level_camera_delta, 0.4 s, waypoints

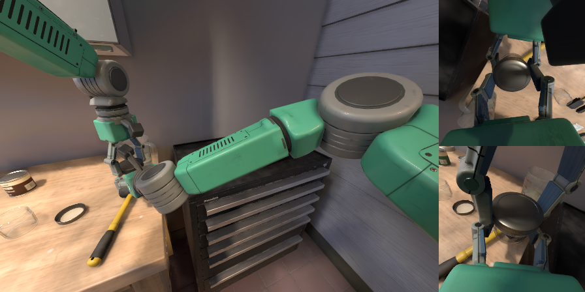R -254 268 350, -70 36 62, 66 0 75, 57. L -249 227 346, 0 100 0, -34 0 -94, 65. Base. Head 0 26. Camera 1258, 0 44 90, 100 0 0

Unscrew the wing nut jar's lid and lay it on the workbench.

R500500500500500499490 L501499501500444500491 B500500500
